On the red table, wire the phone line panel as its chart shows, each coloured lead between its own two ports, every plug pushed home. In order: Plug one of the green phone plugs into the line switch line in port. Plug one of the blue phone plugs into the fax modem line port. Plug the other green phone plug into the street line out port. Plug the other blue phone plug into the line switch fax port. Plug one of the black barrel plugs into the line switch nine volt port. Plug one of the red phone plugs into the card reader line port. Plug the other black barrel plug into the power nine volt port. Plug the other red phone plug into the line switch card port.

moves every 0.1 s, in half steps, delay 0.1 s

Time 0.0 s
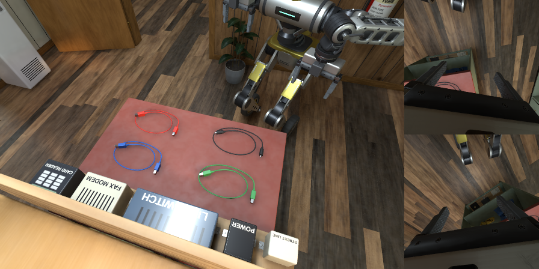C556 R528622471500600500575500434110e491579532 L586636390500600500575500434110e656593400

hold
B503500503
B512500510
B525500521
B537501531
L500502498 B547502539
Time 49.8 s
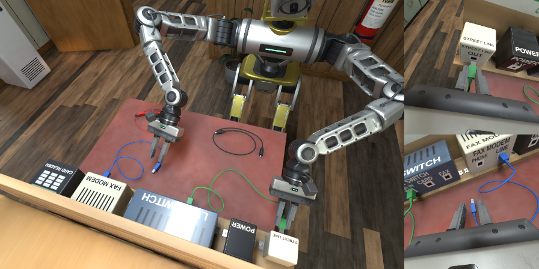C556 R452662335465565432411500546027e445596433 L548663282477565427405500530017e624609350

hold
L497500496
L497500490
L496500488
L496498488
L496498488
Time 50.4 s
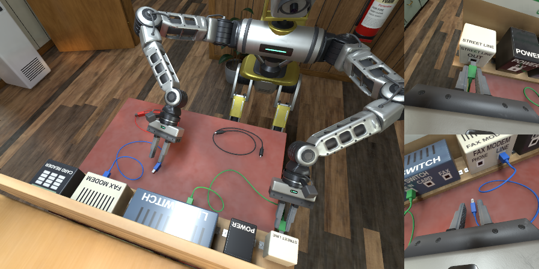C556 R452662335465565432411500546027e445596433 L547663280477565427405500530017e623610350

L497500490
L497500492
R500500498
hold
hold
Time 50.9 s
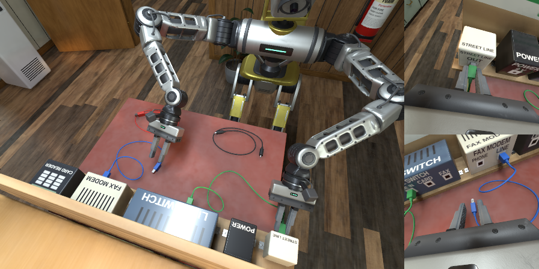C556 R452662335465565432411500546027e445596432 L547663278477565427405500530017e622610350

hold
L497500494
L497500490
L496500486
L494500483
hold
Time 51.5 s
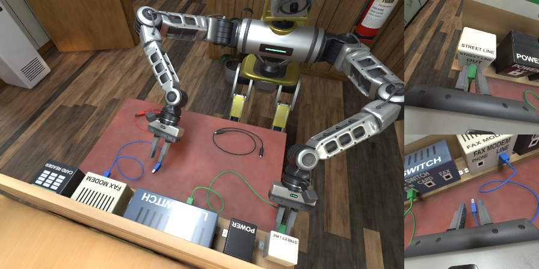C556 R452661335465565432411500546027e445596432 L546663278477565428405500530017e621610350

L496500488
L497500494
L500500498
L500500502
L501500504
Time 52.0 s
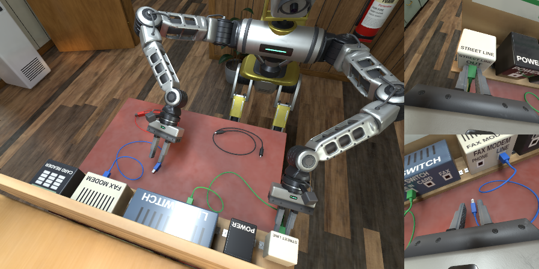C556 R452662335465565432411500546027e445596432 L546663277477565427405500530017e621610349

hold
hold
L500500500
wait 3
L500500502500500500512
hold
hold
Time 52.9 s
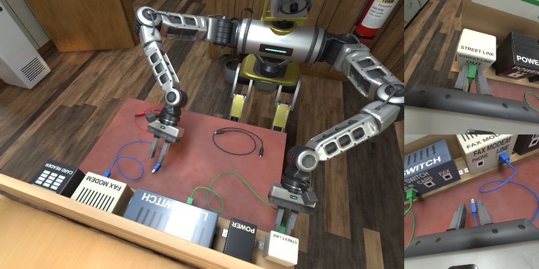C556 R452662335465565432411500546027e445596432 L546663277477565427405500530029e621610349

hold
R500506498 L502496500
R499516496e495520495 L503488506
R497526492500502500500e491534493 L504476512
R495532493e493538491 L504460518
R495532493e495536491 L507448521
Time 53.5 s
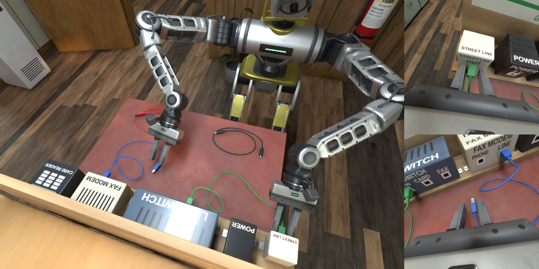C556 R451666333464565433412500547027e444602431 L547659279477565427405500530029e623607350

R495526493e495528495 L508438525
R497518494e497518496 L508438527
R500510498e498516498 L508450525
R500506500500500500473e498510500 L507464519
Re498504502 L504478514
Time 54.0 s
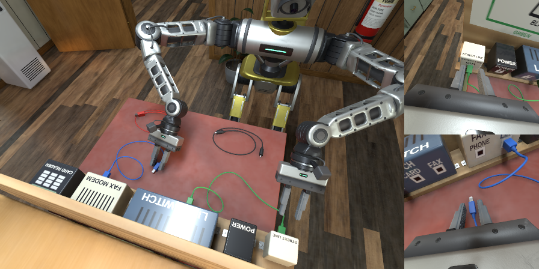C556 R451671332464565433412500547027e443608430 L549644286477564427405500530029e628599353

L503488510
L501496504
hold
hold
hold
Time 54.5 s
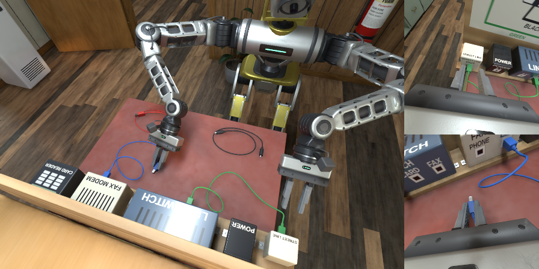C556 R450672332464565433412500547013e443608430 L549642287477565427405500530029e629599353

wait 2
R502486502e495506509 L490500512504508497500
R505466507500498500500e491502521 L477502525509518495500
R513442520506488497500e489486538 L458502546515534492500
R524428529514474496500 L444504564521548491500
R533438536519456493500 L434504578522558495500
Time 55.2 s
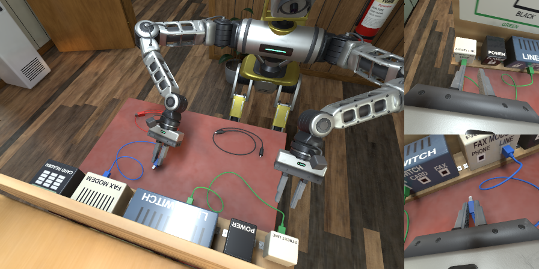C556 R453662335469567433409500541013e441605438 L543643295467572439412501548029e628598353

R538454537521442489500 L429504583520564497497
R540466537516434488500 L425504585516568502500
R541474537510430486500 L423500587514570510500
R541480537500428484500 L424500589508570517500
R541484537493426481500 L420498592503570524500
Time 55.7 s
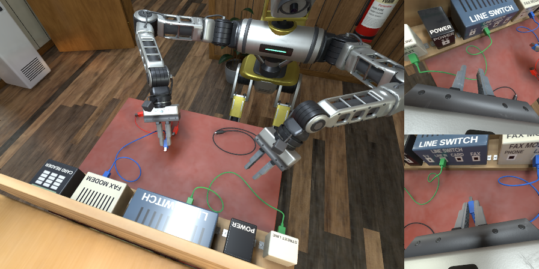C556 R463651346515577438401507485013e438607451 L523643319439577481457489590026e624606350

R540484537485428480500 L418498594500568530500
R540484537477430479500 L420498594497566537500
R538486537469434478500 L418496594494560543500
R535488535464438475500 L414496593493554549500
R529488532464450475500 L422498580492544546500
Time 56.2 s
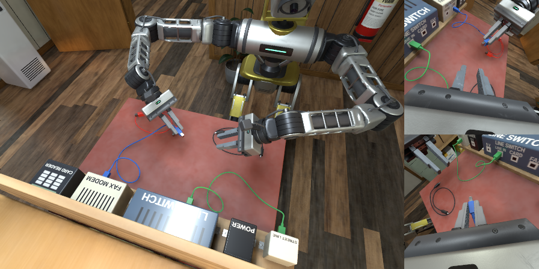C556 R474647356566557451434512426013e437616455 L500642345418553524522489597026e612628349

R524490525467462478500 L438502561493530535500
R517492518474476486500 L455504541495516523500
R510494511482486490500 L471506522
R505498505491492495500 L485504510
R502500502 L494502503500500500500
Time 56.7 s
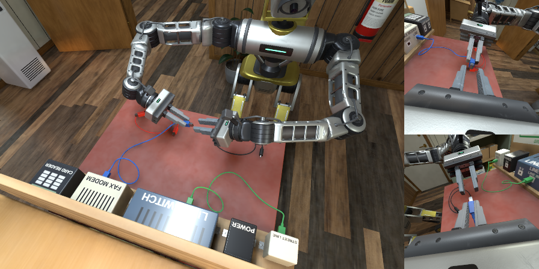C556 R479645361585535460457500410013e437620455 L486643358415534539542500591026e602637352

L500502498
hold
L500500500
L492502503
L481508509
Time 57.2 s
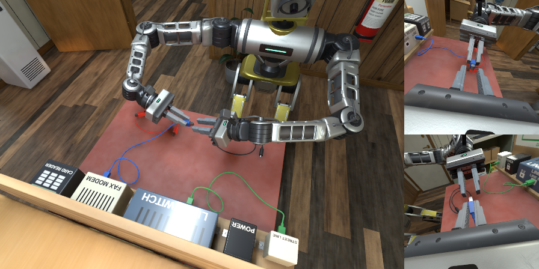C556 R479645361585534461458500409013e437620455 L486643358415534539542500591026e602637352

L477508511
L483506506500500500474
L492504503
hold
hold
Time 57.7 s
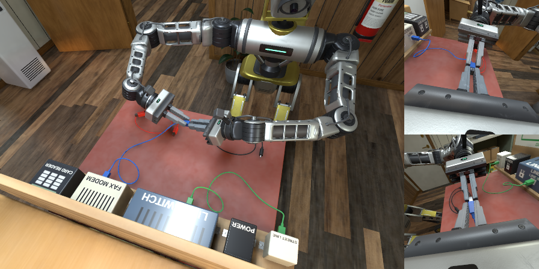C556 R479645361585535460458500409013e437620455 L482645360415534540542500591007e598638353

R502500502500500500517
hold
hold
hold
hold
L500498500525490488500
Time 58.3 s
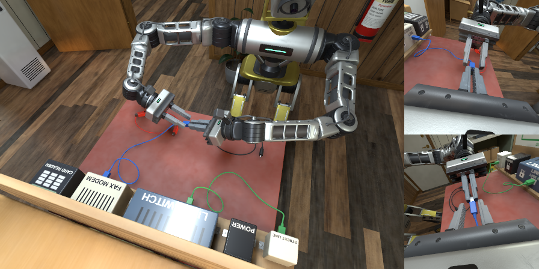C556 R479645361585535460458500409030e437620455 L482645360415534539542500591007e598638353

R500502500 L500498500561476473500
R500504500 L500500500580468465500e505474493
R502506500 L500502500584466462500
L500500500584466462500
R500504500 L500500500584466462500
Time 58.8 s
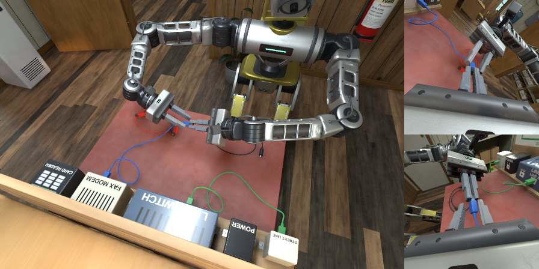C556 R479646361585535460458500409030e437620455 L482645359415534539515444582007e599633352

R500504498 L500498500584466462500
R500504498 L500500500584468462500
R500504500 L500500500563476471500
R500502500500500500470 L500500500534486485500
L500500500513494494500
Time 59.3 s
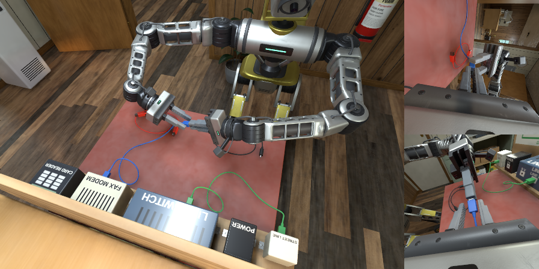C556 R479647361585535460458500409030e437620455 L482645360415534539471406518007e600627351

hold
hold
L500500498500500500517
hold
hold
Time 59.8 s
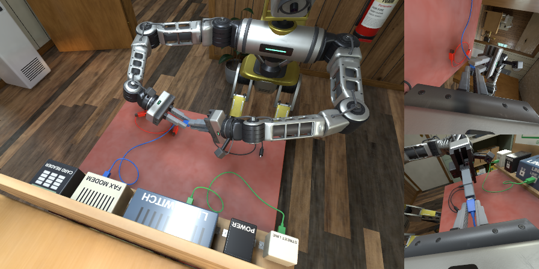C556 R479647361585535460458500409017e437620455 L482645359415534539469406514024e600627351

R490504501502502502500 L508496497
R476510501506504503500 L521492491
R468516486516516510500 L542484484
R465518465529532518500 L563476477500500500503
R464518444536548523500e503468481 L581468471
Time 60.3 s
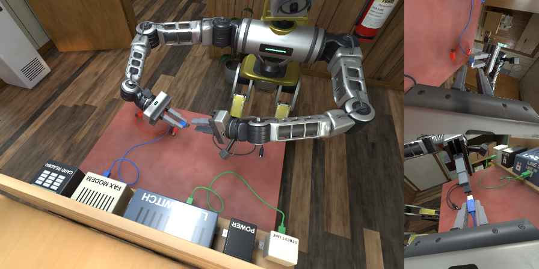C556 R474649359579543456450505414017e437619454 L489642357415534539469406514024e608625349

R466518432536558527500 L588464467
R467514426530566526500 L592462467
R469514424523570521500 L594462467
R471512425515570518500 L589464469
R474510431506566515500 L581468472
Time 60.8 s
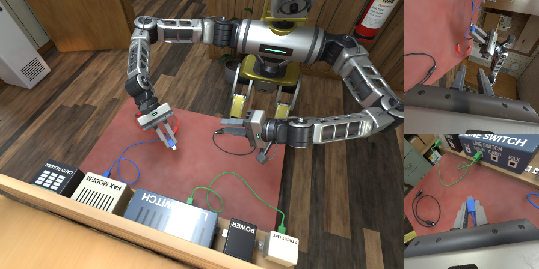C556 R465654340535571439409510459017e439607444 L514632347414534539469406514027e630622350

R475510435500562512500 L575468473
R477512435493558509500e526470440 L573470476
R476512433487556510500e523500434 L571472476
R479520434485550508500e519526435 L565474477
R481528436484540504500e521534436 L559476478
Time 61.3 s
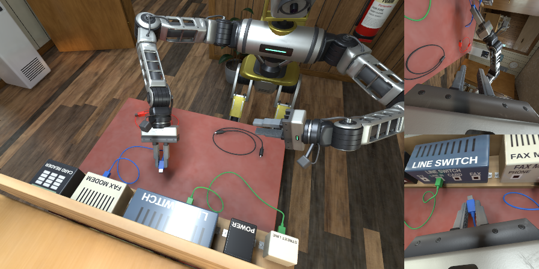C556 R458657322490570429401500514017e446603427 L534624340414534539469406514027e644620354

R483532450488528504500 L548482483
R490526469 L533488489
R496516486 L518492496
R499508496
hold
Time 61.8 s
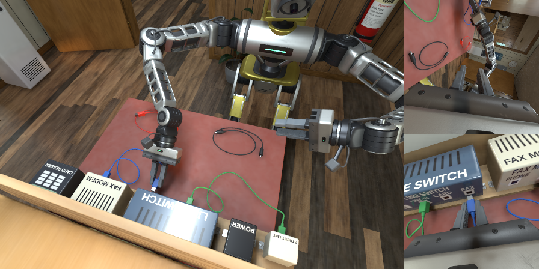C556 R455663312477565427405500530017e449607419 L544620337415534539469406514027e648619356

hold
hold
hold
R497500494
R496500488500502500500
R496500486
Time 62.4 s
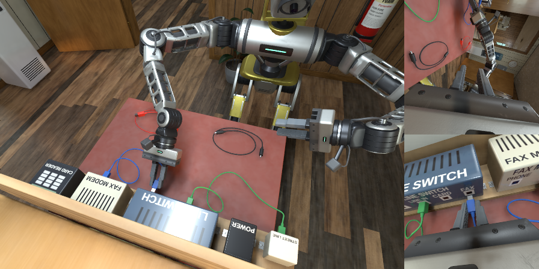C556 R455663311477565427405500530017e449607418 L544620337415534539469406514027e648619356

R496500488
R496500488
R496500488
hold
hold
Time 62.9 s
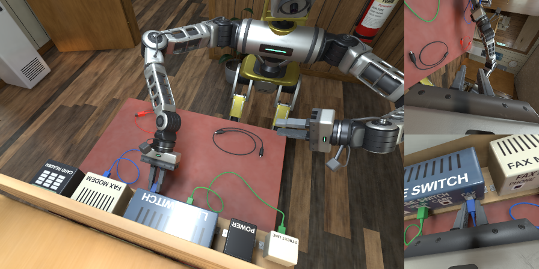C556 R454663308477565427405500531017e451608416 L544620337415534539469406514027e648619356

hold
hold
R497502494
R497500490
R496500488
R494500485
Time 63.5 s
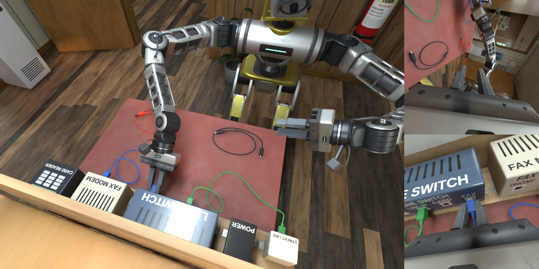C556 R454663308477565428405500531017e451608415 L544620337415534539469406514027e648619356

R494500483
hold
R497500492
R497500496
R500500502
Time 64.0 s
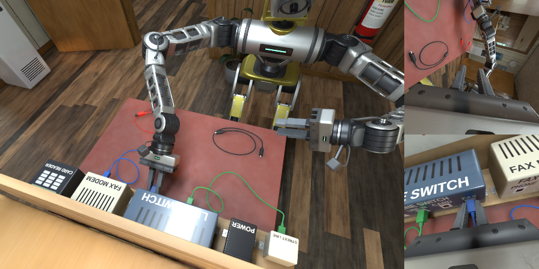C556 R453663306477565428405500530017e452608414 L544620337415534539469406514027e648619356

R501500504
hold
hold
R500500500
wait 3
R500500502500500500512
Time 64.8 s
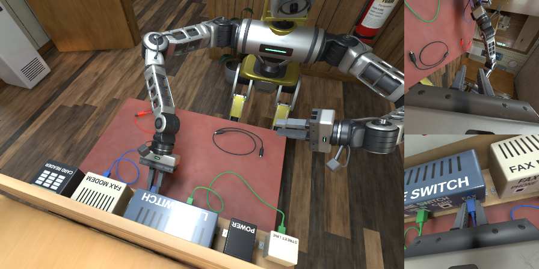C556 R453663306477564427405500530017e451608415 L544620337415534539469406514027e648619356

hold
hold
hold
R500494502
R503482510
R509466523502502498500
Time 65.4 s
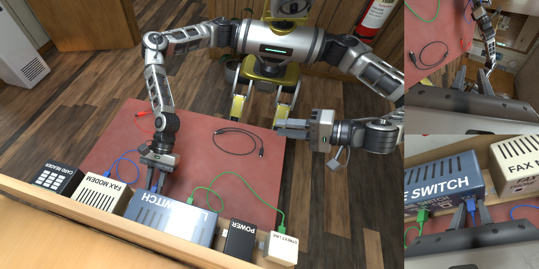C556 R454661307477564427405500531029e451608416 L544620337415534539469406514027e648619356

R524450541505510493500
R543446561509520489500
R561460578514532486500e503456518
R573476589518542483500e513456504
R580486594518548483500e519460493
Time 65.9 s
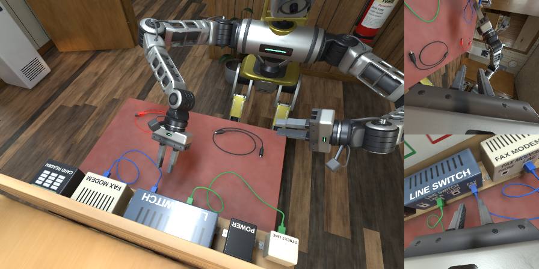C556 R467650325469574440415506552029e450598421 L544620337415534539469406514027e648619356

R582496596516550484500e526466482
R584504595514552488500e534468471
R584508595513556490500e543470462
R584512595511558494500e552474452
R584518593512556498500e559480447
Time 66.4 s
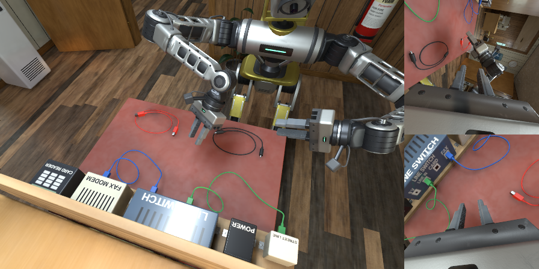C556 R490650351454583469451506587029e460589413 L544620337415534539469406514027e648619356

R586526593510556501500e569488442
R578534584506552503500e571492446
R560540564505540505500e565486459
R536544541503526504500e550496469
R517536520502512502500
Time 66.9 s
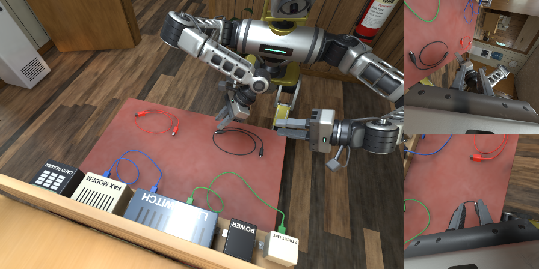C556 R507659371444582493489501599029e477586401 L544620337415534539469406514027e648619356

R507526507502504500500
hold
hold
hold
R500504498501498492500
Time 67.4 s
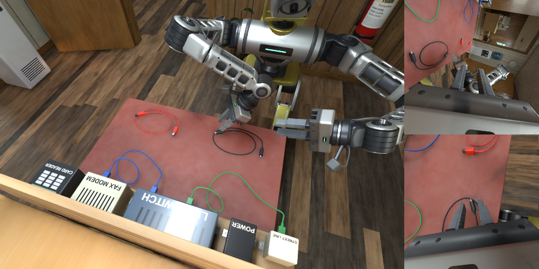C556 R508663371444583495491500600029e478588399 L544620337415534539469406514027e648619356

R498508498503498481500
R498516500506496469500
R498520500506492459500
R498524498506492457500
R500524498505494463500
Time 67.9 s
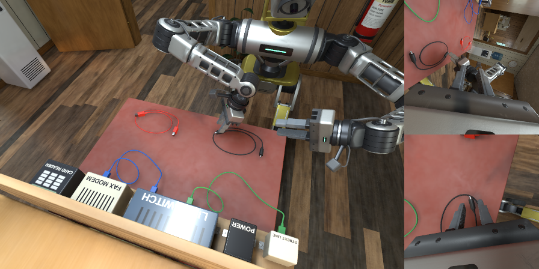C556 R508667371471596497486499599029e463594407 L544620337415534539469406514027e648619356

R500526500504496471500
R500526500501496478500
R500520500500498488500
R502514500501500496471
hold
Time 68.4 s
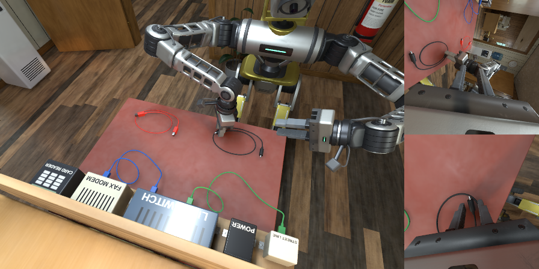C556 R508673371488599498483500599029e456600411 L544620337415534539469406514027e648619356

R500502500
hold
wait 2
R502486500 L496504501
R508466501500496500500 L490508501500502500500
R514442498499480496500 L484514504500504498500
